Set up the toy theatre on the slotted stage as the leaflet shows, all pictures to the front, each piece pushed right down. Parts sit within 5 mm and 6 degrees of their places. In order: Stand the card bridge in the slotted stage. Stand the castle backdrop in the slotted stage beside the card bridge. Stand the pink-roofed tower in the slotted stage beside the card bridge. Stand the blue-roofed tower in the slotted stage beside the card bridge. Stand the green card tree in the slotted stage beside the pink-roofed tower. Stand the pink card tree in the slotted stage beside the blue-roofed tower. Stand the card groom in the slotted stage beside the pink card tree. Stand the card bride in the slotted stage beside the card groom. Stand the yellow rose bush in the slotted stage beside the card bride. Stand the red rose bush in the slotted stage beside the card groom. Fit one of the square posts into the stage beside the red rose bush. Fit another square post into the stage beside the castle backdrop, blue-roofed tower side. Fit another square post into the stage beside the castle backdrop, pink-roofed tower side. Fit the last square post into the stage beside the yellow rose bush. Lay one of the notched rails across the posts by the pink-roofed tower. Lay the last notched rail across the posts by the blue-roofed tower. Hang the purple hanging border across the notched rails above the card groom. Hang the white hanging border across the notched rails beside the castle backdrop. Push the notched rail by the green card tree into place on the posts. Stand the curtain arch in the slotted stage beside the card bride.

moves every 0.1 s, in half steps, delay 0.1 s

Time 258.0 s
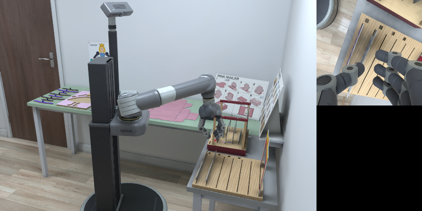C521 R568683592517599497598483495018t500479676i530520678m500520678r470519678e462633566

R459558459501532497500e449544488
R457566455501528497500e445554489
R462568460501522497500e449548493
R470562469502516499500e460542496
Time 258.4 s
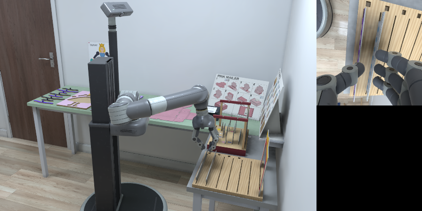C521 R559696583518598494594481472018t500479676i530520678m500520678r470519678e451644564

R483550482500508500500
R494538494
R500518500
R500504500500500500500
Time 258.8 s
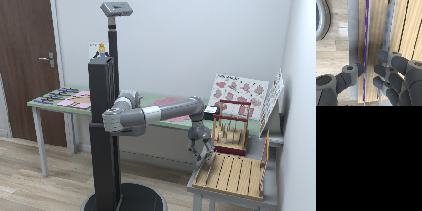C521 R556707579518598494593481467018t500479676i530520678m500520678r470519678e448648564

hold
R500500500
R500502500t500504500i500497500m500495500r500495500
R500514500t500505500i500496500r500494500
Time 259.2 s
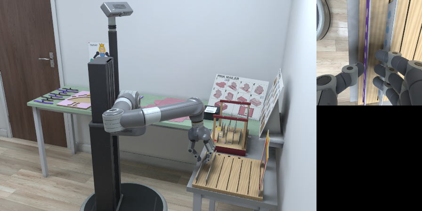C521 R556707579518598494592481467017t500479676i530520678m500519678r470519678e448649564

R500528500t500505500i500496500m500494500r500494500
R500532500501500502500t500505500i500496500m500494500r500494500
R498528501t500505500i500496500m500494500r500494500e502516499
R498516501t500505500i500496500m500494499r500494499e504516500
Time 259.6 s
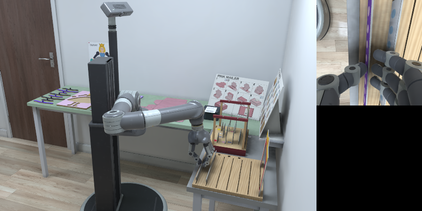C521 R556712579517598494593482467005t500485676i530515678m500512678r470512679e448652563

Rt500505500i500496500
Rt500499500i500496501m500499500r500499500
Rt500499499i500495500
Rt500505498i500499499m500497499r500497499
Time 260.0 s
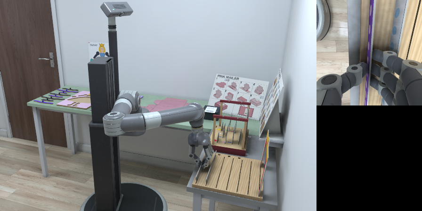C521 R556714579517598494593482467001t500486676i530511679m500510679r470510679e448653563

Rt500513495i500497497m500494497r500493497
R500498500t500520491i500494496m500491495r500490495
R500482500t500521490i500491496m500489495r500488495
R500462500
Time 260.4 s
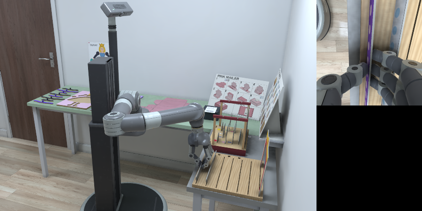C521 R556713579517598494593482467000t500488675i530510677m500509678r470509678e448652563

R500436500t500519491
R501416502e510452506
R505404509e513450506
R508402514e519442509
